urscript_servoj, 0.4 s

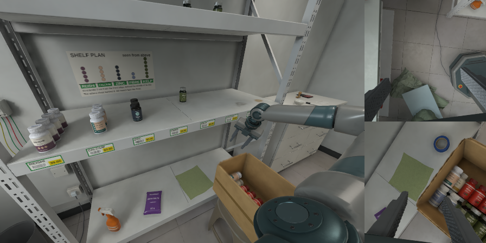R joints 54 108 -67 105 89 -56 -99, 407 -733 621, 34 -14 -93, -93 -22 -30, 63. L joints -19 146 19 48 138 -115 -11, 503 549 1105, 0 0 -100, 0 -100 0, 128. Torso joints 603. Base. Head -40 28. Camera 122 -60 1107, 68 -57 -46, -64 -77 0
servoj([0.9388, 1.8910, -1.1699, 1.8402, 1.5476, -0.9790, -1.7337]) # right
rq_move(130) # right
servoj([-0.3304, 2.5461, 0.3287, 0.8352, 2.4081, -2.0096, -0.1970]) # left
rq_move(0) # left
set_torso([0.603])
set_base([0.000, 0.000, 0.0000])
set_head([-0.6997, 0.4803])

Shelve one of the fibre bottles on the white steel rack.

servoj([0.8505, 1.7606, -1.3234, 1.6184, 1.7241, -0.9325, -1.7074]) # right
set_base([0.000, 0.000, 0.0001])
